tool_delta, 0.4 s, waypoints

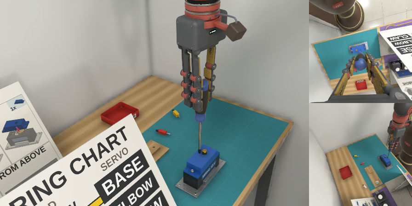R 79 360 568, 1 100 0, -76 1 -65, 32. Camera 613, -3 55 84, 100 5 0

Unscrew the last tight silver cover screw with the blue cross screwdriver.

R503522501500500601491
